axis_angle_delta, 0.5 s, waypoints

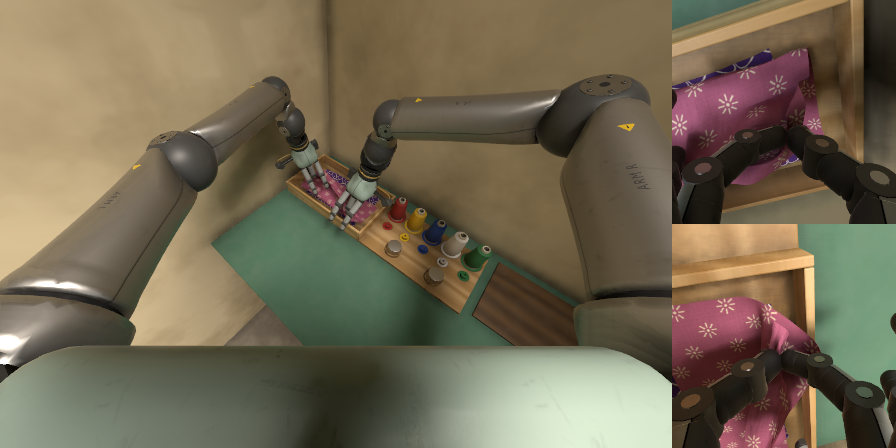R 558 -55 892, -6 21 -98, -72 66 19, 0, tips 0 -10 144, 23 77 145, 0 5 145, -23 77 145. L 732 92 886, 20 -13 -97, 87 49 11, 0, tips 0 10 143, 23 -78 145, 0 -5 145, -23 -78 145. Base. Head 0 56. Camera 125 0 1458, 56 0 -83, 0 -100 0

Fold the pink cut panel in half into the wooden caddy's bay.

right position: 0.7 -1.0 -2.4; rotation: 0.65 0.75 0.12 11.5; gripper: 0.0; thumb: 0.0 1.3 -0.6; index: 0.0 0.0 0.0; middle: 0.0 -1.9 -1.0; ring: 0.0 0.1 0.0
left position: 0.8 -0.6 -0.4; rotation: -0.49 -0.35 0.80 2.1; thumb: 0.0 -1.1 -0.5; index: 0.0 0.0 0.0; middle: 0.0 1.9 -1.0; ring: 0.0 0.0 0.0
base: 0.0 0.0 0.0
